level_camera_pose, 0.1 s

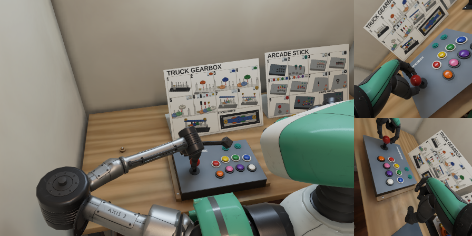R 342 664 652, -1 100 0, -78 -1 63, 29, tips 16 17 107, 16 77 107, 6 44 75, -10 40 66, -21 39 60. L 41 686 608, 0 100 -1, 0 -1 -100, 28, tips 15 -26 124, 24 -70 125, 6 -67 125, -10 -41 65, -21 -39 59. Base. Camera 789, -1 63 78, 100 2 0
R585666413499600500422499563029t500500500i500500500m500500500r500500500l500500500 L510671402500600499500499400028t500500500i500500500m500500500r500500500l500500500 B500500500

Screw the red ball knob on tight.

Rt499500500m499500500 L510672402500600499460499408010t503473490i498516495m499512495r500500498l501500498
